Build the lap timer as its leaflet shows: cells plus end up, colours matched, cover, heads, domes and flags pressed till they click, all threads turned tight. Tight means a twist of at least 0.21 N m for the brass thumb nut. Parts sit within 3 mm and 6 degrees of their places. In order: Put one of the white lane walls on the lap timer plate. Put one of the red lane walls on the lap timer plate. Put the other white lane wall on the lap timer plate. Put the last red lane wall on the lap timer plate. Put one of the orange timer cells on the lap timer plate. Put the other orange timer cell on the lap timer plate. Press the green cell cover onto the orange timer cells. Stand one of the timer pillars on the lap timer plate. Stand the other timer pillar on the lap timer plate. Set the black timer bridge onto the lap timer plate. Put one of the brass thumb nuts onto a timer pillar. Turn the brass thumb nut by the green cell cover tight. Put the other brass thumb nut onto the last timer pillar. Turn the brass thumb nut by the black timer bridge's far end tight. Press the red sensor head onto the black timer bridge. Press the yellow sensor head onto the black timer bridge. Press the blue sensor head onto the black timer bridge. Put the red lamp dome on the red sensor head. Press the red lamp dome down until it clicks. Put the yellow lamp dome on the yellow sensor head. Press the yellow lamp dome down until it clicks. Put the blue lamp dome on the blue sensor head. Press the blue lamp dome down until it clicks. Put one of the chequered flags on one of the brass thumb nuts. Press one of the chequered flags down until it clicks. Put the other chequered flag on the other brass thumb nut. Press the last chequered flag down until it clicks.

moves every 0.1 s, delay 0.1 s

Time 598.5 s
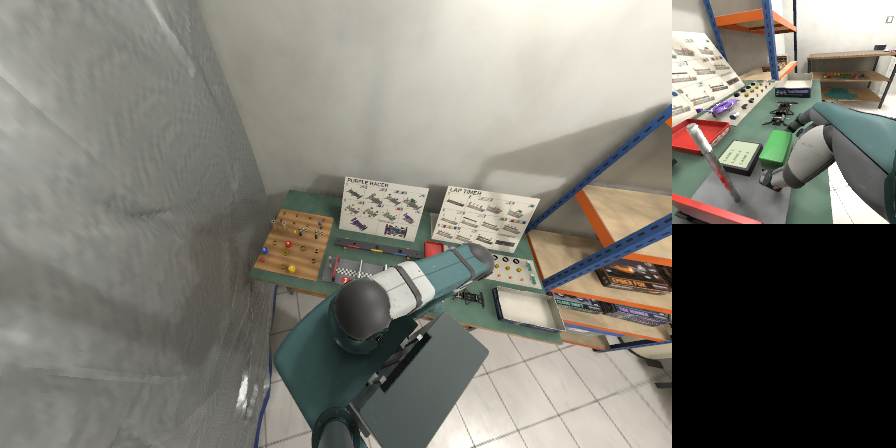C554 R604751333525569567595495470044t516507624i515588625m506544569e588634315

R500489500
R500484500
R500482500m500500501
R500486500
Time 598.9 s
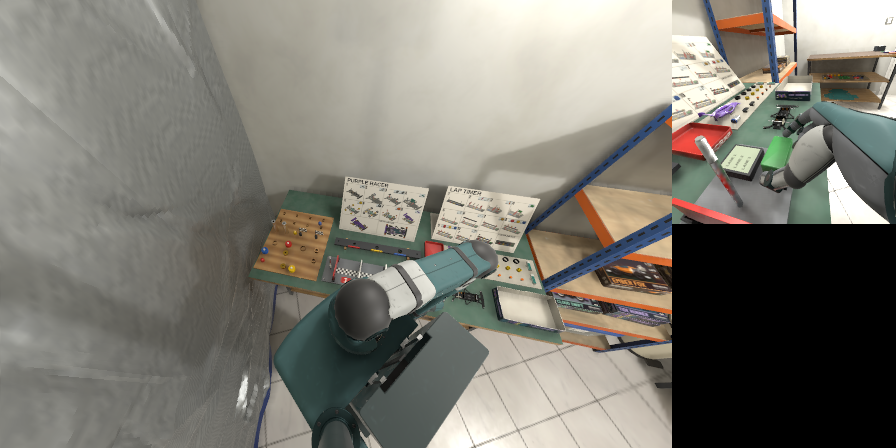C554 R604746333525569567595495470043t516507624i515587625m506544574e589630316

R500494500
hold
hold
Rt500499500i500501500m500500501
Rt500495501i502506501m499501512
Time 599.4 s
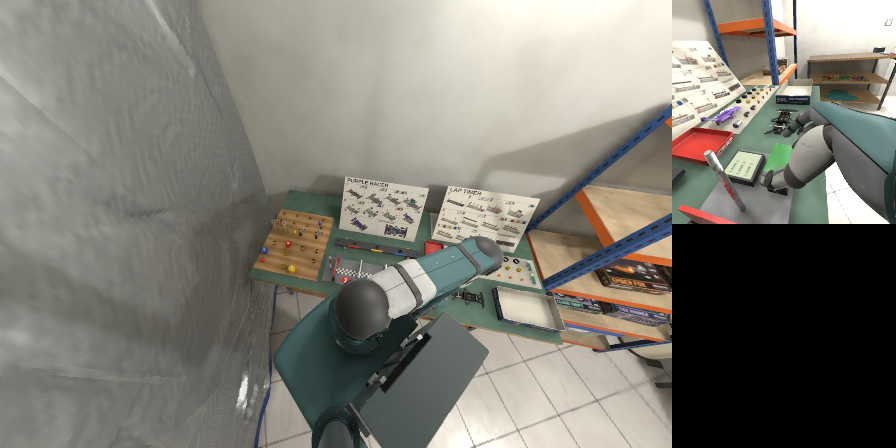C554 R604743333525569567595495470043t516507624i515587625m506544574e589627316

Rt500489501i505512501m498512533
Rt500484499i506513500m499541546
Rt500487498i507512498m501555535
R500500500t500492498m502543516
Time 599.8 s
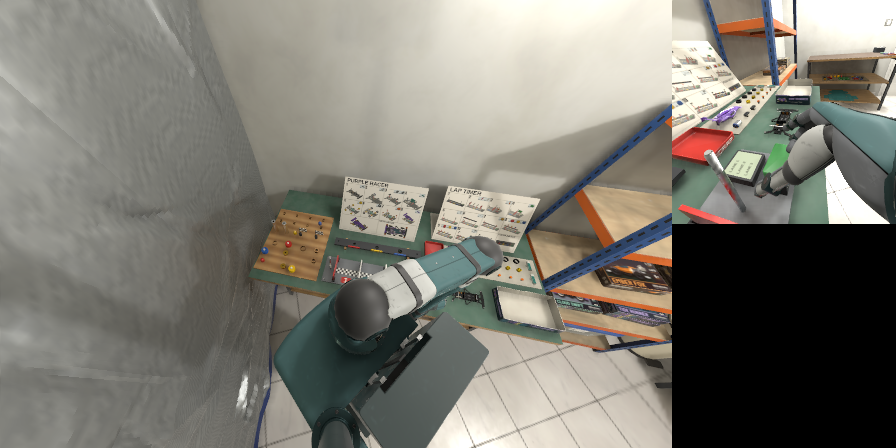C554 R604743333525569567595495470076t515493624i521601626m504569619e589627316

Rm502526502
hold
Rm500506499
hold
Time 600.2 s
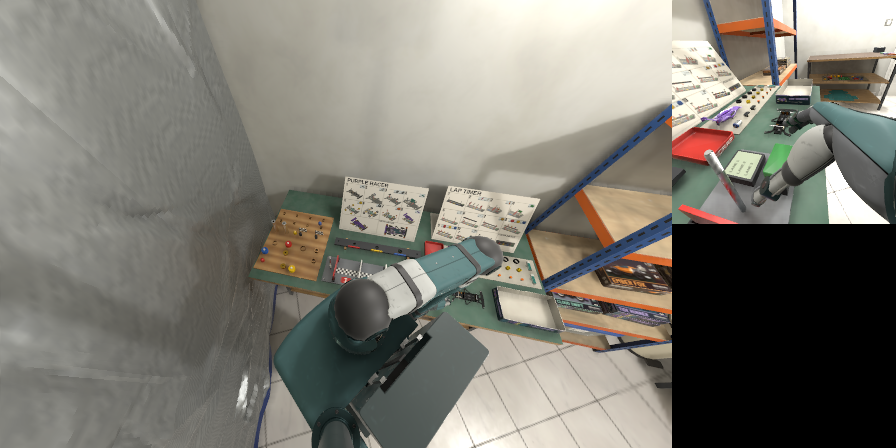C554 R604743333525569567595495470096t515488623i524606624m507605626e589627316

hold
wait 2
R500492500t500516501i500485501m500488500
R499481501
R493466504499497500500t500514500i500488500m500488500
